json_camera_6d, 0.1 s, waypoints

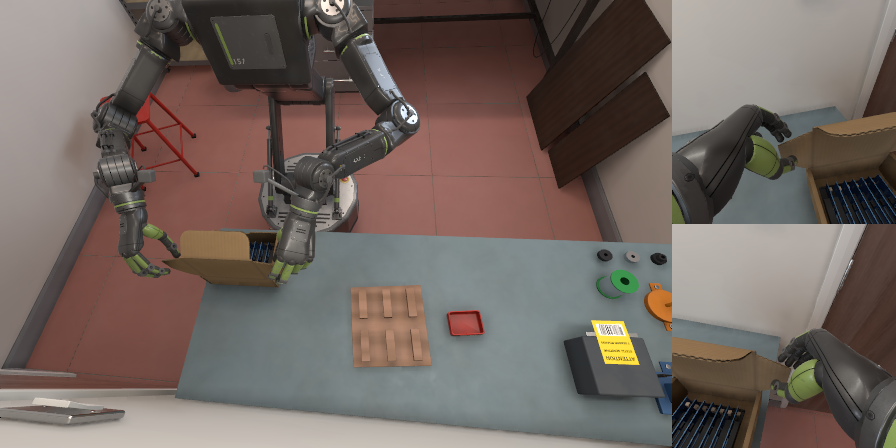R -385 87 729, 51 63 59, -27 77 -58, 30, tips 15 24 124, 21 69 125, 4 70 126, -12 70 121, -28 72 109. L -132 94 701, -42 60 68, -7 -77 64, 29, tips 15 -25 124, 24 -69 126, 7 -69 125, -10 -40 66, -21 -39 59. Base. Camera 813, -8 -46 -88
{"right": {"position": [-0.385, 0.087, 0.729], "rotation": [0.820, -0.137, -0.556, -0.267, 0.768, -0.582], "gripper": 0.030, "thumb": [0.015, 0.024, 0.124], "index": [0.021, 0.069, 0.125], "middle": [0.004, 0.070, 0.126], "ring": [-0.012, 0.070, 0.121], "little": [-0.028, 0.072, 0.109]}, "left": {"position": [-0.132, 0.094, 0.701], "rotation": [-0.904, -0.222, -0.365, -0.069, -0.768, 0.636], "gripper": 0.029, "thumb": [0.015, -0.025, 0.124], "index": [0.024, -0.069, 0.126], "middle": [0.007, -0.069, 0.125], "ring": [-0.010, -0.040, 0.066], "little": [-0.021, -0.039, 0.059]}, "base": [0.000, 0.000, 0.000]}

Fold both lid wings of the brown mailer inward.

{"right": {"position": [-0.385, 0.087, 0.730], "rotation": [0.817, -0.133, -0.561, -0.273, 0.767, -0.580], "gripper": 0.023, "thumb": [0.015, 0.029, 0.124], "index": [0.021, 0.064, 0.125], "middle": [0.004, 0.064, 0.126], "ring": [-0.012, 0.065, 0.121], "little": [-0.028, 0.067, 0.109]}, "left": {"position": [-0.132, 0.094, 0.700], "rotation": [-0.904, -0.221, -0.366, -0.069, -0.768, 0.636], "gripper": 0.022, "thumb": [0.015, -0.030, 0.124], "index": [0.024, -0.063, 0.126], "middle": [0.007, -0.064, 0.125], "ring": [-0.010, -0.040, 0.066], "little": [-0.021, -0.039, 0.060]}, "base": [0.000, 0.000, 0.000]}
